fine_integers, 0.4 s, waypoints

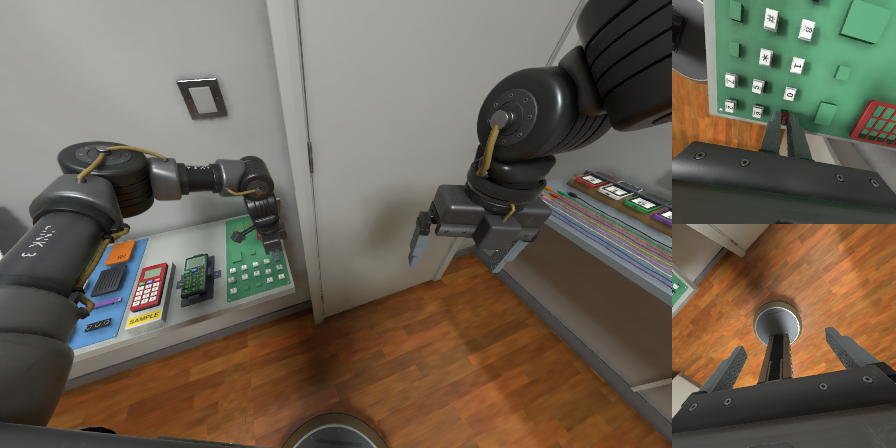R 354 -158 320, 0 0 -100, 0 -100 0, 110. L 569 230 30, 0 0 -100, 91 41 0, 10. Camera 133 6 594, 72 5 -69, 7 -100 0
35365,-15784,32017,-31399,8,-15,11000,56870,22958,2968,17009,26412,-5,1037

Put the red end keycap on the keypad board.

35323,-15783,32028,-31397,-1,-21,11000,55301,27546,4607,17013,26411,5,38
